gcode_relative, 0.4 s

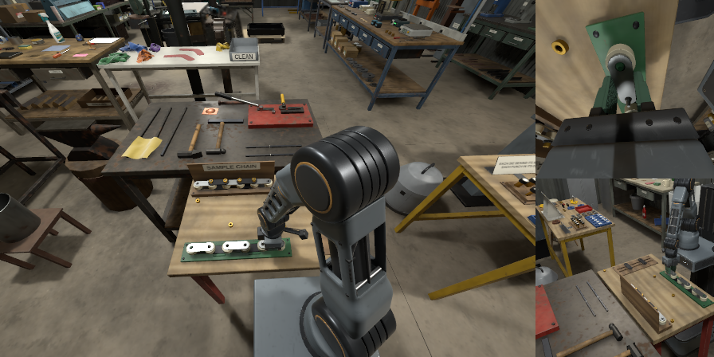R 307 135 52, 0 0 -100, -100 0 0, 28. Base. Camera 18 163 724, 66 -3 -75, -5 -100 0

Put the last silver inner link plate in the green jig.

G91 G1 X0.1 Y0.1 Z-0.8 A0.0 B0.0 C0.0 S39.4
